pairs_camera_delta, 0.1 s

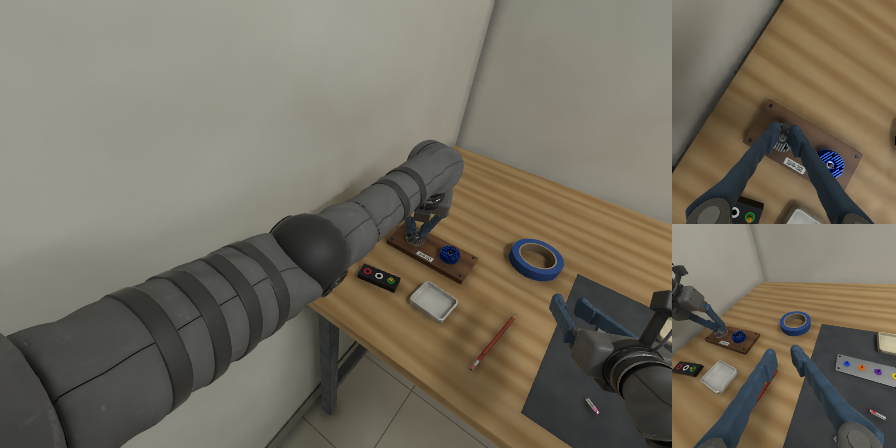R 389 139 587, 16 -25 96, 98 14 -13, 22. L 198 10 854, 9 45 89, 95 22 -21, 12. Camera 639, 1 -73 -68

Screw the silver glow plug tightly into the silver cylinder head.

R: position x=+0 y=+0 z=+0 | L: position x=-1 y=+1 z=+1 rotation rx=+4.7 ry=-13.8 rz=-14.4 grip=-12
